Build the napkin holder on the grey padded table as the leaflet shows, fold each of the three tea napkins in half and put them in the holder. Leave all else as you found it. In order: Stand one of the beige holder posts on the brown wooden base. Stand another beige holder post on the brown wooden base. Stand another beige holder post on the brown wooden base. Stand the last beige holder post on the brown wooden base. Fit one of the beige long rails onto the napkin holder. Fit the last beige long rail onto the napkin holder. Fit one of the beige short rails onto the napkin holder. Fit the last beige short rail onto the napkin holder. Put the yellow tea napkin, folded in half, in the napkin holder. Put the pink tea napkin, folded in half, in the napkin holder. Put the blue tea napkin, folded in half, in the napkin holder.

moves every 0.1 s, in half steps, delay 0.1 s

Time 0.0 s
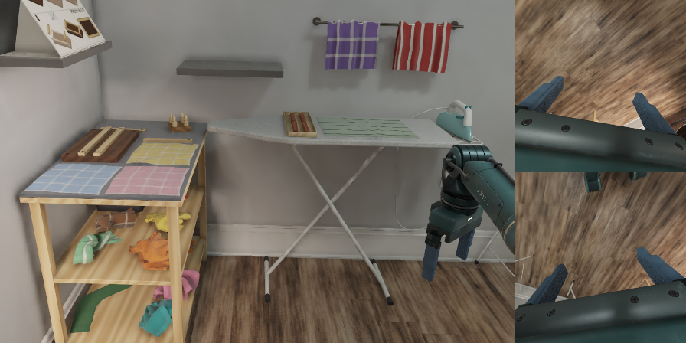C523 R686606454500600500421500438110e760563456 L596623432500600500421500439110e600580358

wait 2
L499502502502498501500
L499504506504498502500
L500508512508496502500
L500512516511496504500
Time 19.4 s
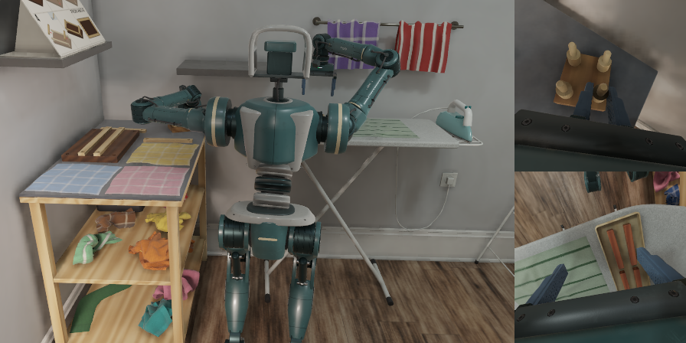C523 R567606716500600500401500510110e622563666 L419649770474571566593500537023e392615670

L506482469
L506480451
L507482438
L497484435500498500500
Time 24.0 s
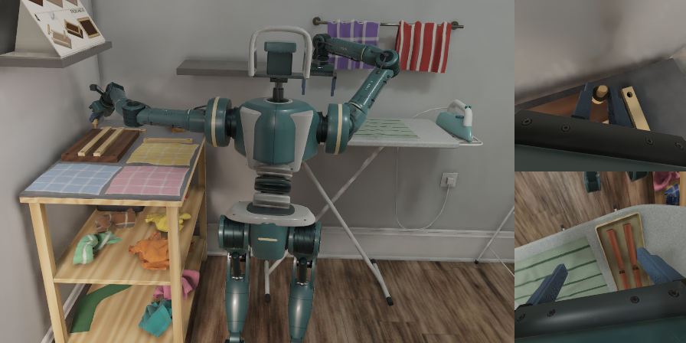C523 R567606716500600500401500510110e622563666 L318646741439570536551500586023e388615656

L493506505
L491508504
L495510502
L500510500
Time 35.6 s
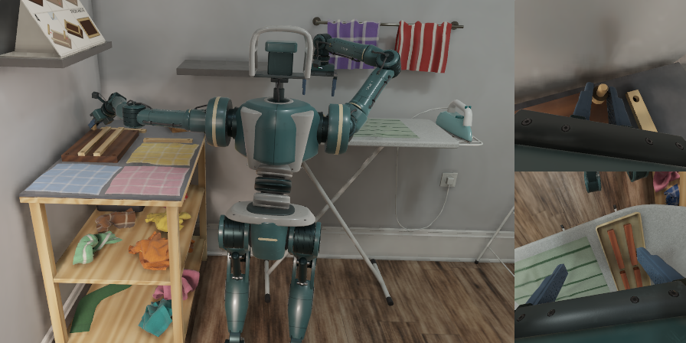C523 R568606715500600500401500510110e622563666 L316653742432563538548499588023e388616655

hold
L496524500498500499500
L496524500498498499500
L496524498500498500500
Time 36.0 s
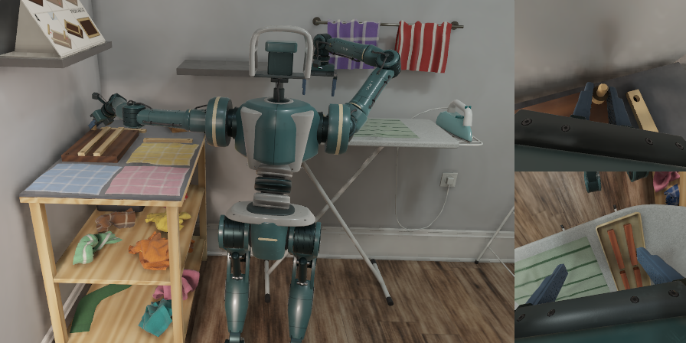C523 R568606715500600500401500510110e622563666 L316654742432562538548499587023e388616654

hold
L496524500
L496526500496500498500
L496526500497500501500
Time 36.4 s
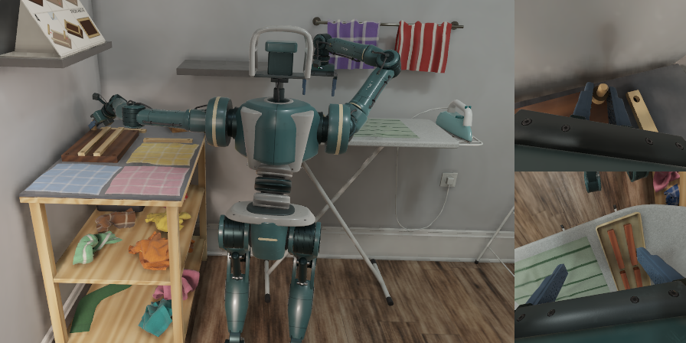C523 R568606715500600500401500510110e622563666 L316654742431561539548498588023e388616654

L496528500
L496528500498500499500
hold
L497526501496500498500
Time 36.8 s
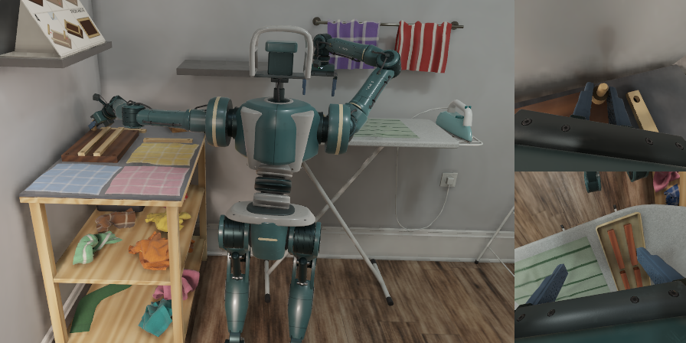C523 R568606715500600500401500510110e622563666 L316654742430559540548498588023e388615653

L497526501496500498500
hold
L496528500
L497526501497500496500
L497522501
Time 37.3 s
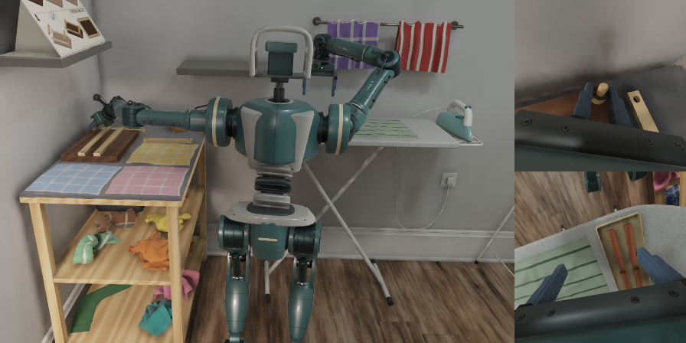C523 R568606715500600500401500510110e622563666 L316654742429558540548498588023e388615653

L497518501
L497516501
L497514501
L497512501
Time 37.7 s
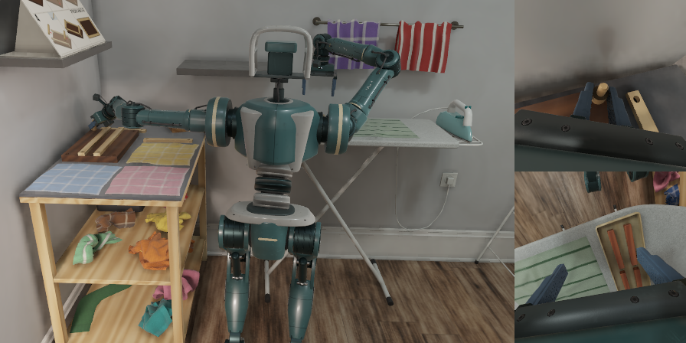C523 R568606715500600500401500510110e622563666 L316654742430559540548498588023e388615652

L497510501
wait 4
L498510499
L498512499
hold
L498514499
L498516499
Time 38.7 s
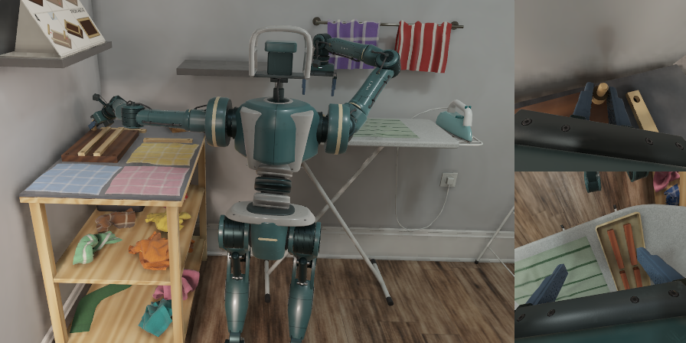C523 R567606715500600500401500510110e622563666 L316654742430559540548498588023e388615653

L498518499
L498520499
L497504501500500500500
hold
hold
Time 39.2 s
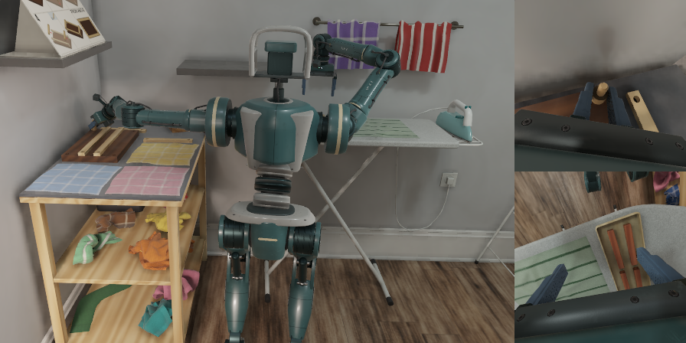C523 R567606715500600500401500510110e622563666 L316654742430559540548498588023e388615652

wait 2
L497506501
L497508501
L497510501
L497512501
L497514501
hold
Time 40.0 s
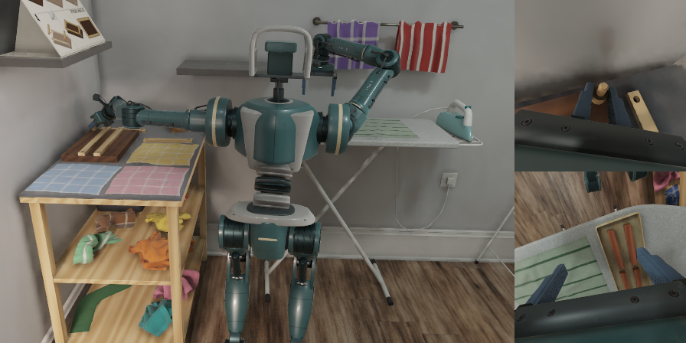C523 R567606715500600500401500510110e622563666 L316654742430559540548498588023e388615652

L497516501
L497518501
hold
hold
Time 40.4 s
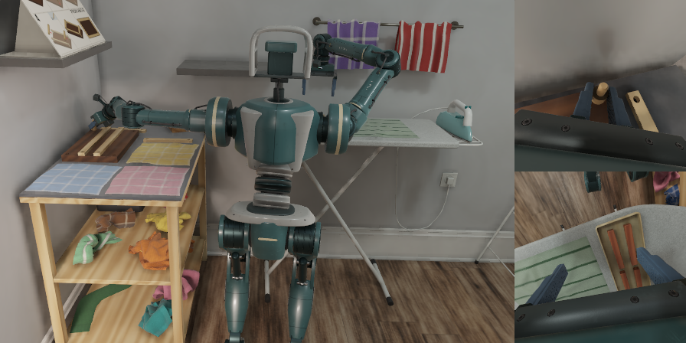C523 R568606715500600500401500510110e622563666 L316654742429558541548497588023e388615652

hold
L497520501
L497522501
L497526501
L497528501
L497530501
L497532501
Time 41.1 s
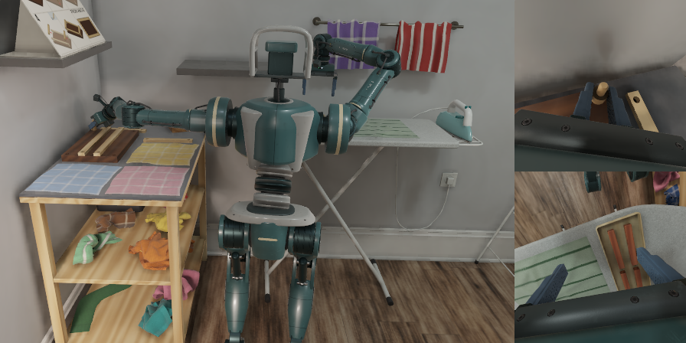C523 R568606715500600500401500510110e622563666 L316654742429557541548497588023e388615652

L497534501
L497536501
L497538501
L499538502
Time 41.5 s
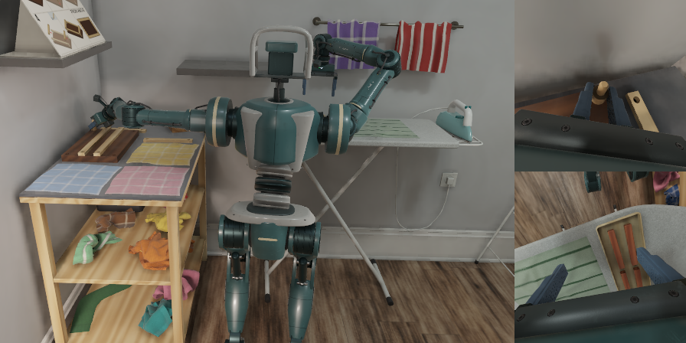C523 R568606715500600500401500510110e622563666 L316654742429556542548497587023e388615652

hold
hold
hold
L500528500
L500522500
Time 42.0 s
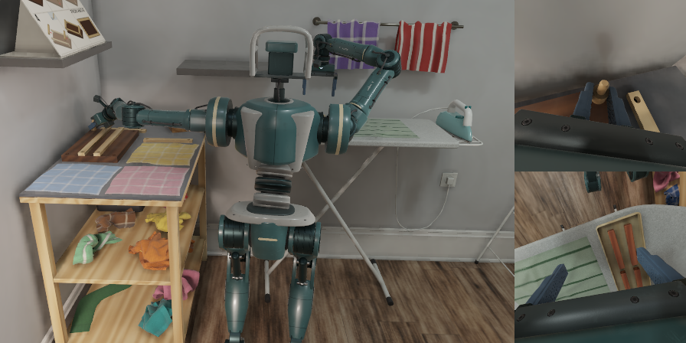C523 R568606715500600500401500510110e622563666 L316655742428556542548497587023e388615652

L500514500
L500508500
L500504500
L500502500
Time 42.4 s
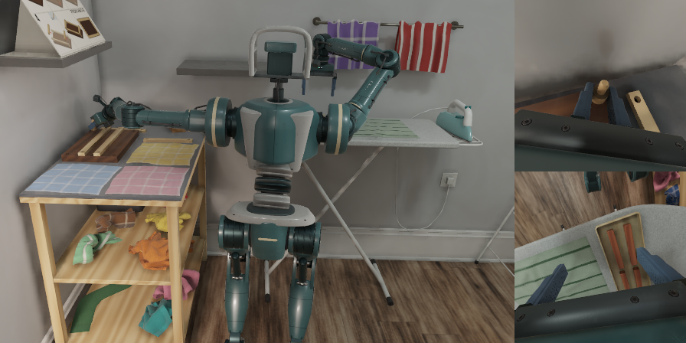C523 R567606715500600500401500510110e622563666 L316655742429558541548498588023e388616652

L500500500
L500498500
hold
L500496500
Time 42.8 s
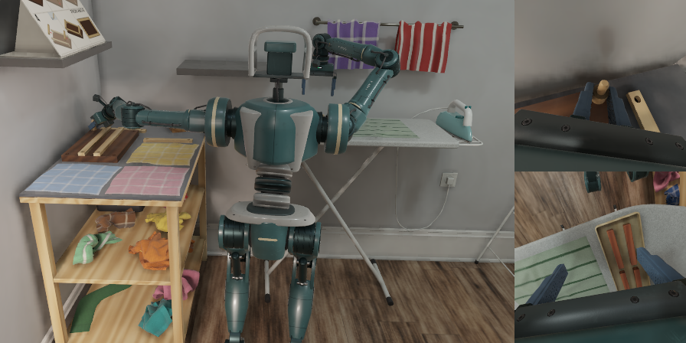C523 R567606716500600500401500510110e622563666 L316655742430559540548498588023e388615652

hold
hold
hold
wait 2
L500498500500500500522
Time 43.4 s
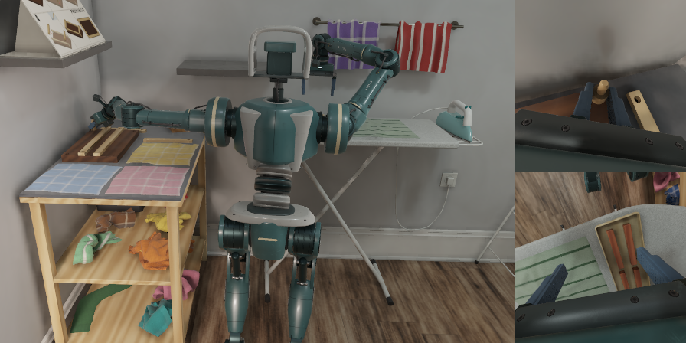C523 R567606716500600500401500510110e622563666 L316655742430559540548498588023e388615652

L500500500
hold
hold
L504498497
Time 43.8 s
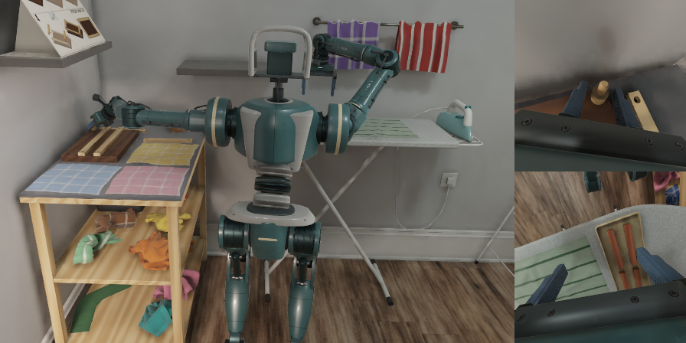C523 R567606716500600500401500510110e622563666 L316655742430559540548498588044e388615653

L506492497
L511486492
L516482491
L520478488
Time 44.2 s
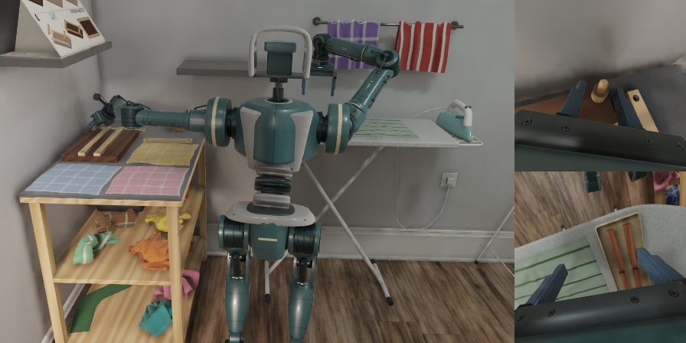C523 R567606716500600500401500510110e622563666 L317653741430559540548498588045e387615651

L523474487
L526472487
L527470485
L526476487
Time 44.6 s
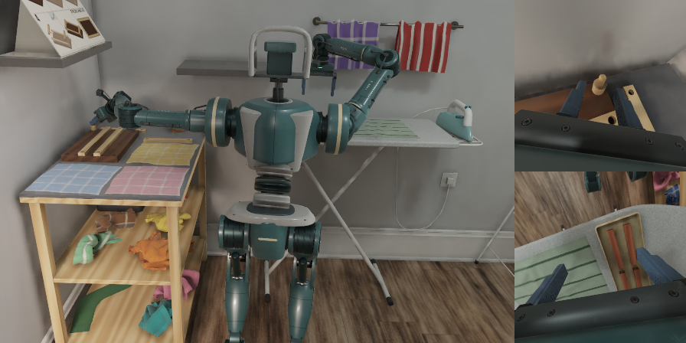C523 R567606716500600500401500510110e622563666 L322647738430559540548498588045e387614645

L519480490
L512488495
hold
hold
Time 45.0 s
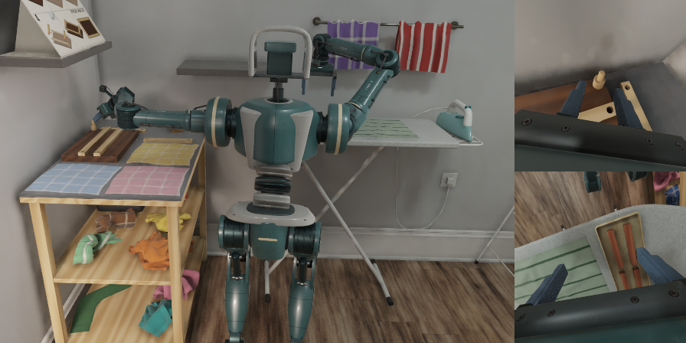C523 R567606716500600500401500510110e622563666 L326643736430559540548498588045e387613642

hold
L508500502500502500500
L520500502500504500500
L536498501499508497500
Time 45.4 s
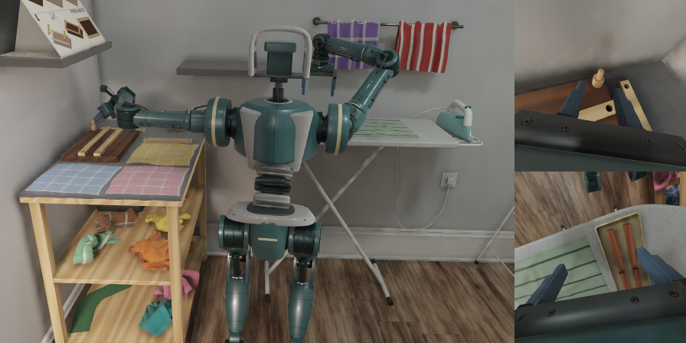C523 R567606716500600500401500510110e622563666 L328643736430559541549498587045e387613641

L551496503497512496500
L565496506496516498500
L575496509496516498500
L579496507497518496500e500504484
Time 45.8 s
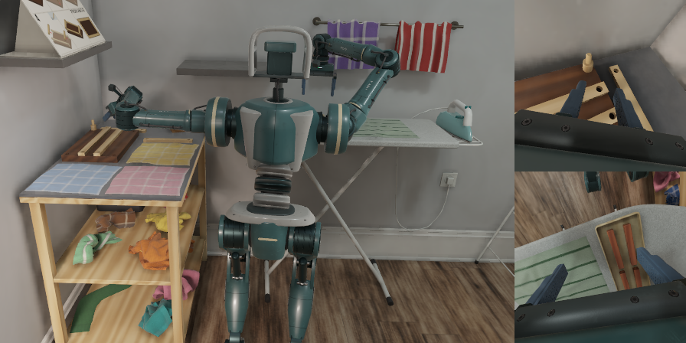C523 R567606716500600500401500510110e622563666 L340642737436561546557499582045e387612637

L577496506496518495500
L579496507496518495500
L579496507496518498500
L579496507496518498500
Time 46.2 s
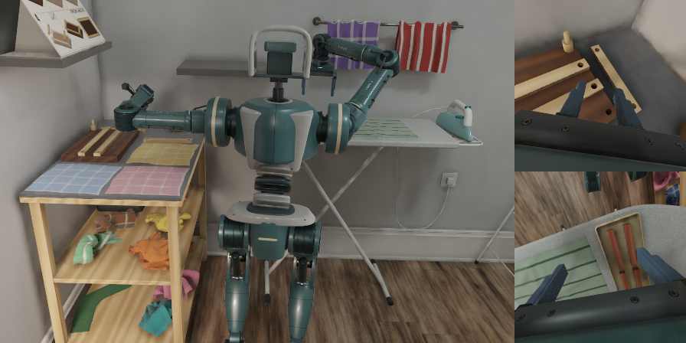C523 R567606716500600500401500510110e622563666 L357641738444564553568499574045e387612634

L579496507496518495500
L577498510496518495500
L576498515496518498500
L575502521496518498500
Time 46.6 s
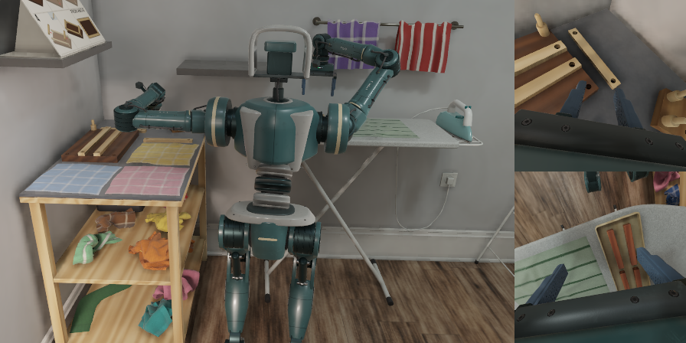C523 R567606716500600500401500510110e622563666 L374640739452566558577500564045e387612633

L573506524497518496500
L572508531497518496500
L571508537496518498500
L570510539496518498500
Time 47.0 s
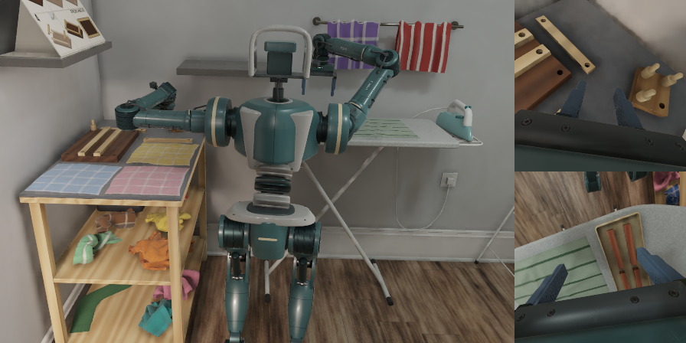C523 R567606716500600500401500510110e622563666 L388641744460568562584500554045e387612638

L567510537496518498500
L561510534496518498500
L552512533498516499500
L540514531499512497500
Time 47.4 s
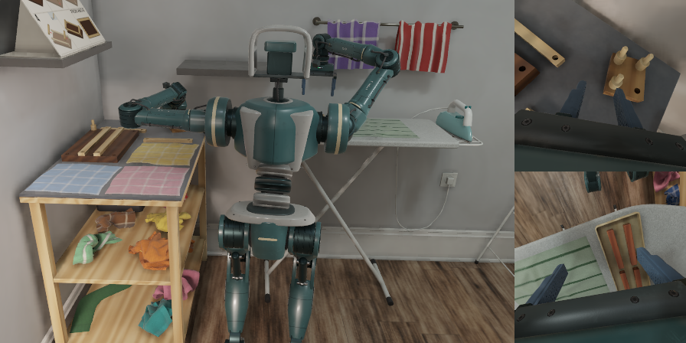C523 R567606716500600500401500510110e622563666 L404644752471570565591500541045e387613648

L522516526498506499500
L509518521500504500500
L498520520
L492520518
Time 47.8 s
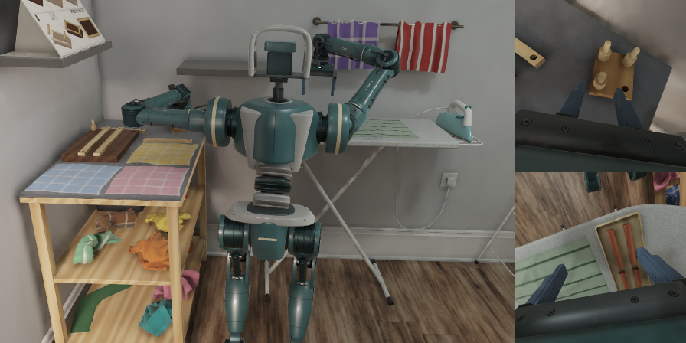C523 R567606716500600500401500510110e622563666 L409647758474571566593500537045e388615654

L492520518
L492520518
L492520518
L493518517
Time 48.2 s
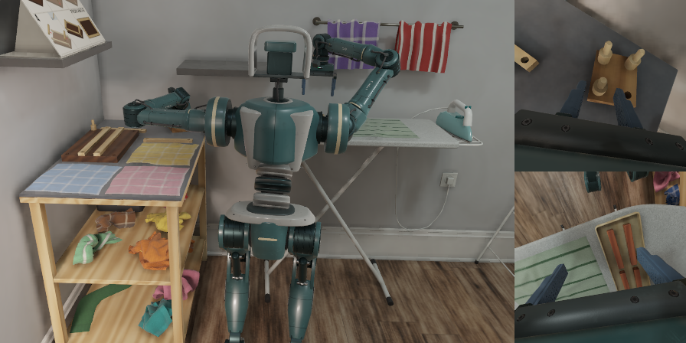C523 R567606716500600500401500510110e622563666 L407652762474571566593500537045e388616657

L495516513
L495510509
L497506505
hold
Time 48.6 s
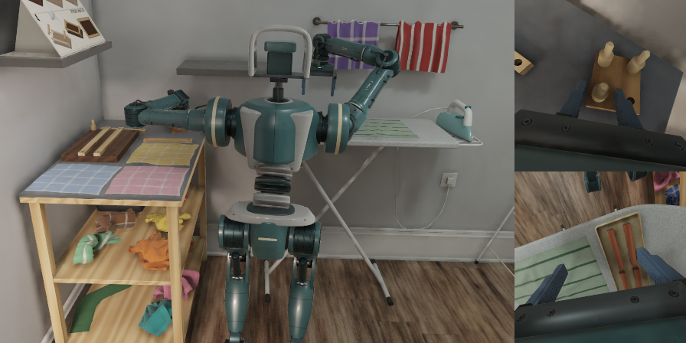C523 R567606716500600500401500510110e622563666 L406654764474571566593500537045e389616659

hold
L500500500
hold
L500500500500500500467
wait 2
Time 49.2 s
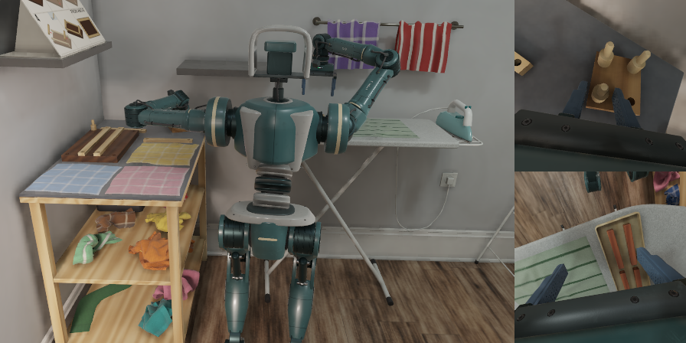C523 R567606716500600500401500510110e622563666 L406655765474571566593500537036e389616659

hold
hold
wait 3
L500498500
L500494500
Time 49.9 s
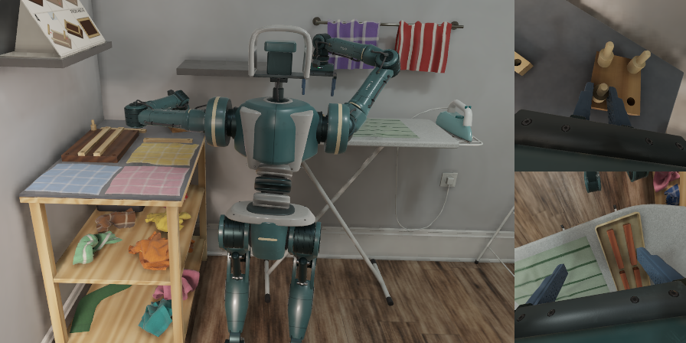C523 R567606716500600500401500510110e622563666 L406655765474571566593500537023e389616659

L500490500
L500486500
L500484500
L500482500
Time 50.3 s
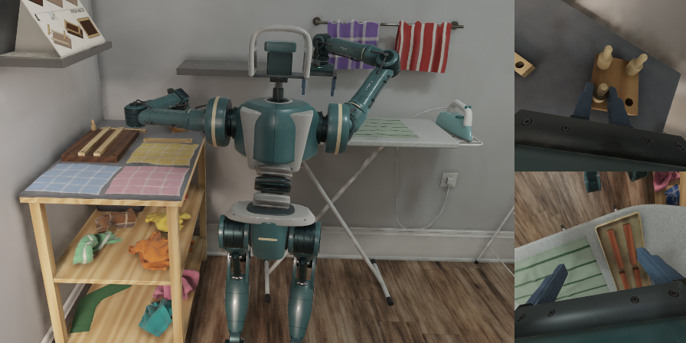C523 R567606716500600500401500510110e622563666 L406652765474571566593500537023e389616659

L500480500
L499478497
L498480487
L496480475
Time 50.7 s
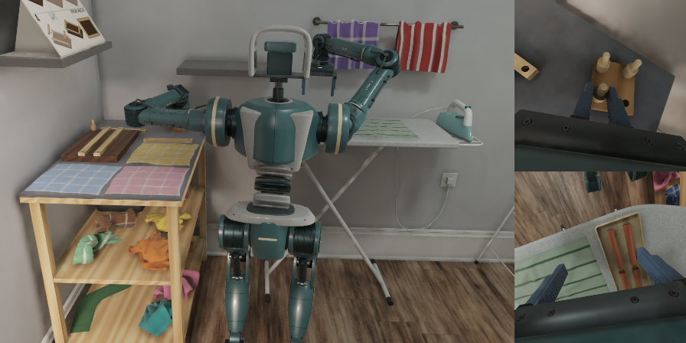C523 R567606716500600500401500510110e622563666 L406648764474571566593500537023e389616659

L494478458
L490478444500498500500
L481480435498496499500
L470484433498492499500e494496437
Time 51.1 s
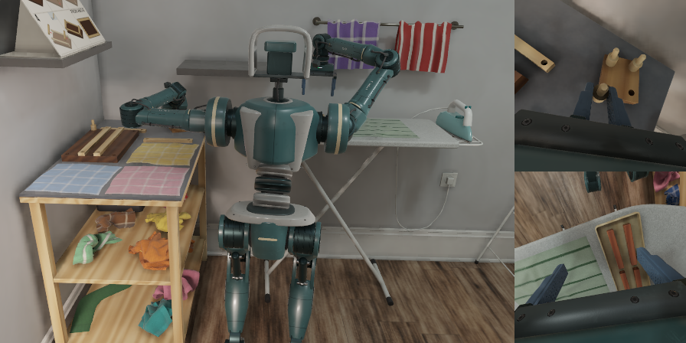C523 R567606716500600500401500510110e622563666 L404644756474570566593500537023e387614651

L460490435500486500500
L454496438500482500500
L451500439500480500500
L448500437500478500500
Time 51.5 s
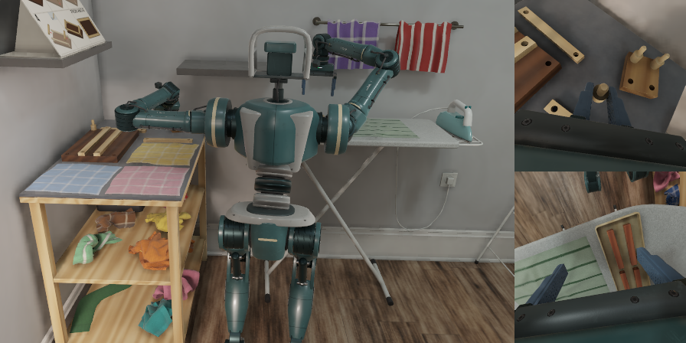C523 R567606716500600500401500510110e622563666 L395641740467571563588499547023e387613637

L447500439500478500500e508500445
L447500439498478499500
L447498439500480500500
L447498439499480502500
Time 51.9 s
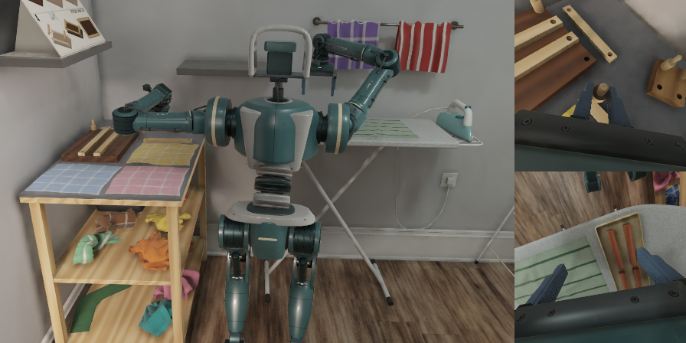C523 R567606716500600500401500510110e622562666 L383642727457571556579499561023e388612625

L449498440499478502500
L447500439500478500500
L447500439500478500500
L448500437500478500500e518506460
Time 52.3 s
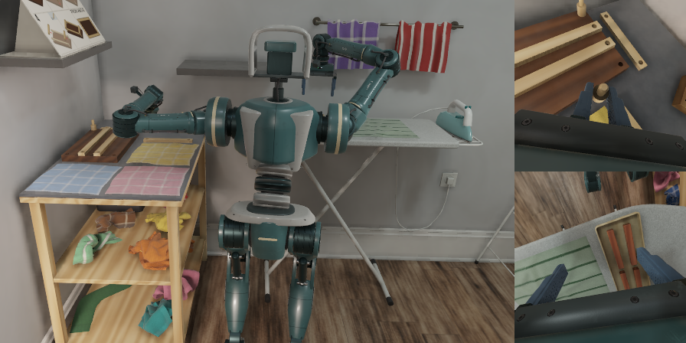C523 R567606716500600500401500510110e622563666 L371641714449571549569499573023e392611613

L448498437500478500500
L448498437500478500500
L450500438500480500500
L450500438499480502500
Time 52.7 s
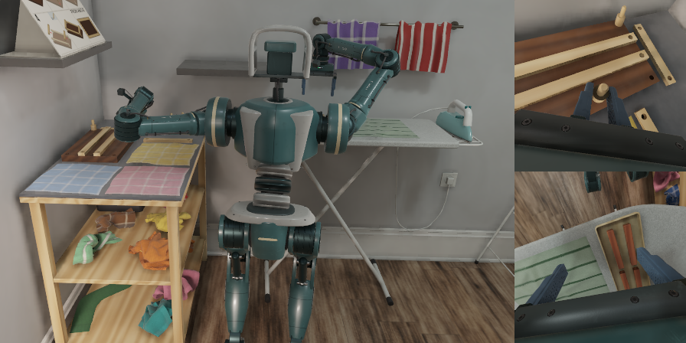C523 R567606716500600500401500510110e622563666 L361641702442571541557499582023e396611605

L448502437497480501500
L447502439500480500500
L449504440500482500500e517506473
L450504438500482500500e516510475
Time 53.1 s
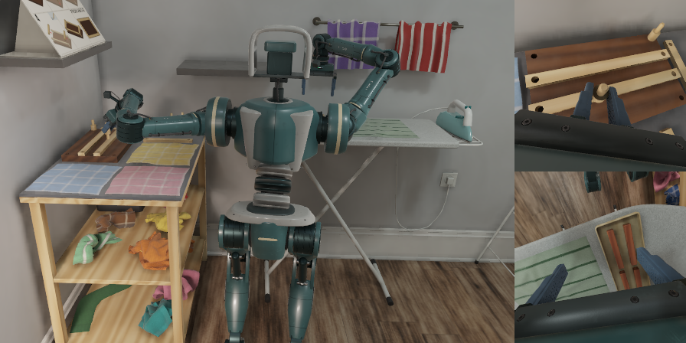C523 R567606716500600500401500510110e622563666 L348642687436571531543500590023e400610598

L451506439500482500500
L450506441500482500500
L450506438500482500500
L450504441500484500500
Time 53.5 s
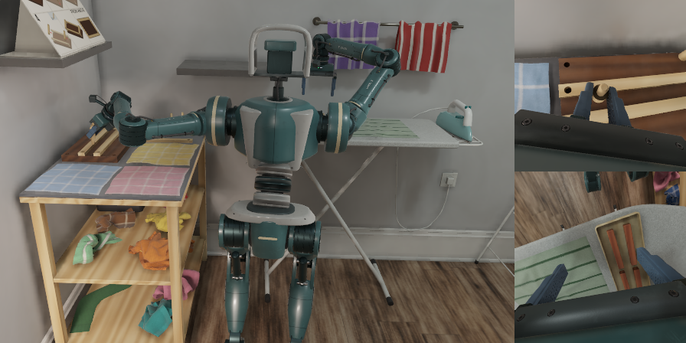C523 R567606716500600500401500510110e623562666 L336643674433571522531499595023e403611593

L455504445499486502500
L462504454499486502500
L473502467500490500500
L484500480500494500500e500508500
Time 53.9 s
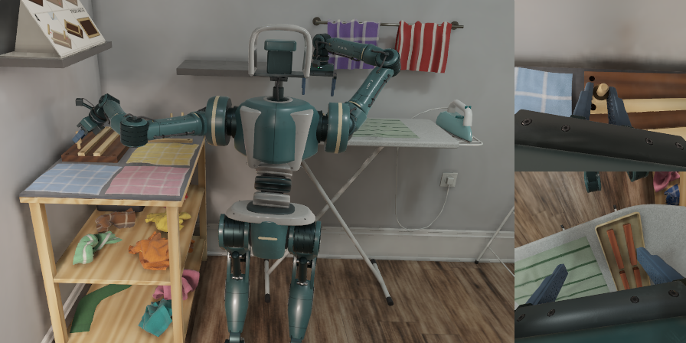C523 R567606716500600500401500510110e623562666 L328644664431571515521500598023e405611591

L493500492e500510500
Le500504500
L500500500
hold
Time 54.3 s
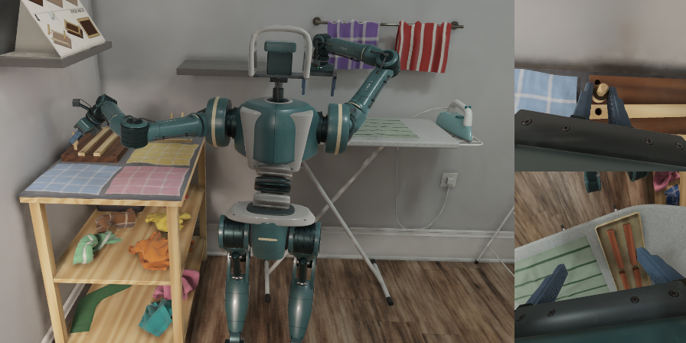C523 R567606716500600500401500510110e622563666 L325644661430571513519500598023e405612591

hold
L497500501
L495502502
L492502502
L490502501
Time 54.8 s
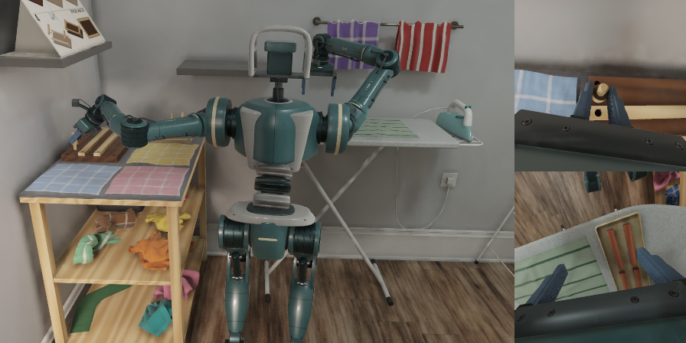C523 R567606716500600500401500510110e622563666 L325644661430571513519500598023e405612591

L488504500
L488504500
L490502501
L490502501
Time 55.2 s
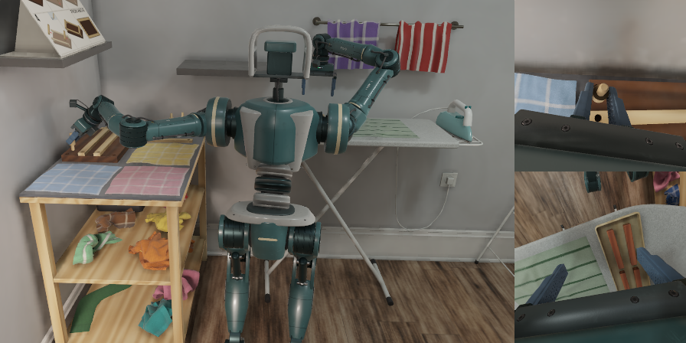C523 R567606716500600500401500510110e622563666 L322645662431571513519500598023e404612592

L488502500
L490502501
L490504501
L490504501
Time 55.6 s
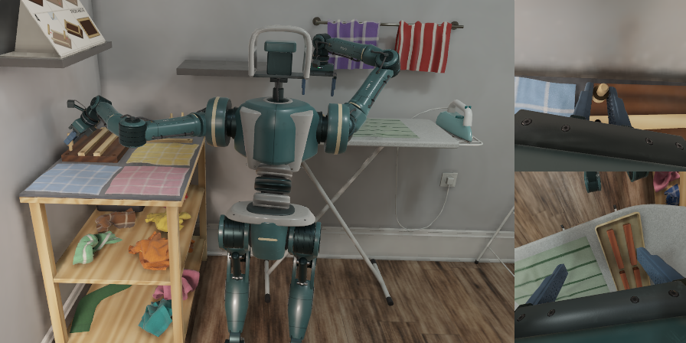C523 R567606716500600500401500510110e622563666 L320645662430571513519500598023e403612594

L487502502
L488502500
L490504501
L492506502
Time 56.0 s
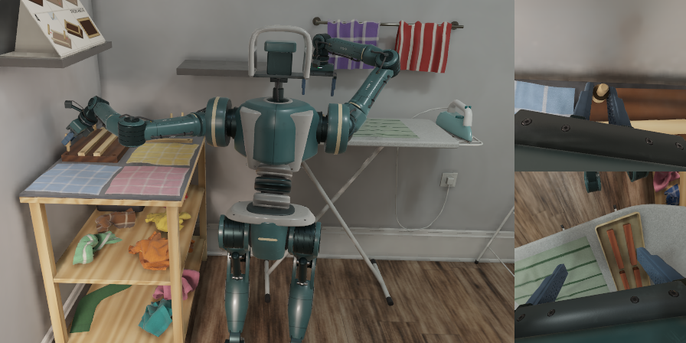C523 R567606716500600500401500510110e622563666 L317646662430571513519500598023e402612595

L490506501
L493508501
L497510501
L500510500
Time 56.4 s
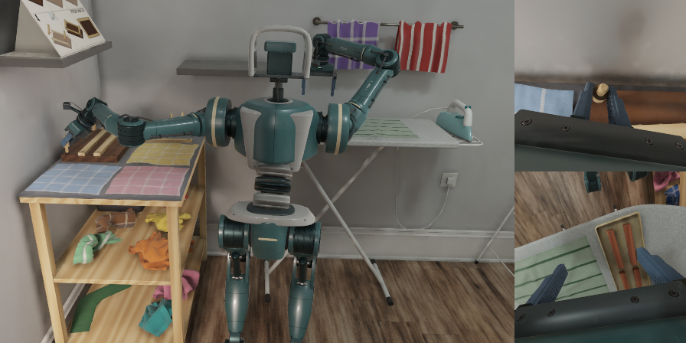C523 R567606716500600500401500510110e622563666 L316648663430571513519500598023e401612596

L500510500
L500510500
L501508498
L501508498
